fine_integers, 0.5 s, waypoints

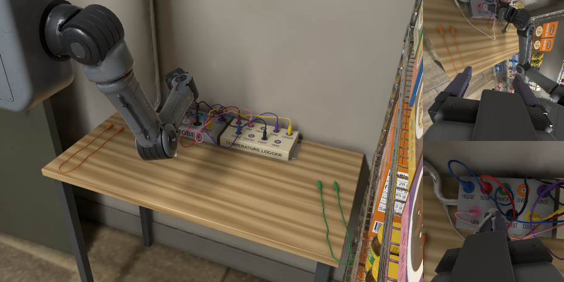R 578 -181 85, 48 11 -87, 23 -97 0, 12. L 350 144 372, 3 -73 -68, -32 -65 69, 94. Base. Camera -647 -811 844, 77 33 -54, 39 -92 0
57759,-18138,8478,-29669,-3482,-7796,1155,35009,14446,37224,23013,-3660,1946,9400,0,0,0

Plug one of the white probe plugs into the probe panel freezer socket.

57797,-17985,8155,-29631,-3529,-7833,0,35039,14462,37255,23014,-3661,1947,9400,7,-5,2
